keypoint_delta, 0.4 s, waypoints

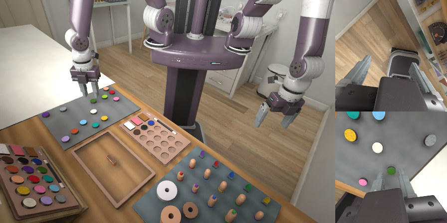R -285 470 631, 1 100 0, -100 1 -2, 35. L 415 440 481, 0 100 0, -100 0 -2, 94. Base. Camera 1265, 5 65 76, 100 -8 0

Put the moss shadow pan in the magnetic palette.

R502530499498500502498499502 L500500500500500500500500500 B500500500
